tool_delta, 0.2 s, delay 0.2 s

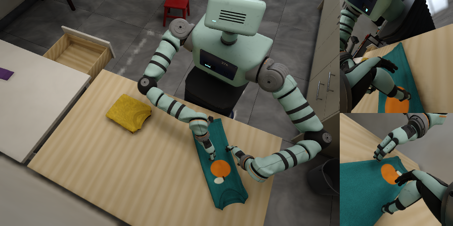R 164 927 254, 0 100 0, 48 0 -88, 66, tips 13 0 105, 18 79 106, 3 78 105. L 290 926 226, 0 100 0, 48 0 -88, 66, tips 12 0 105, 18 -78 105, 3 -79 105. Base. Camera 995, -2 89 45, 100 2 0

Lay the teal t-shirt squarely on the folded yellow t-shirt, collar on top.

R481524517500499525499t500500500i500500500m500500500 L498478517500500525499t500500500i500500500m500500500 B500500500
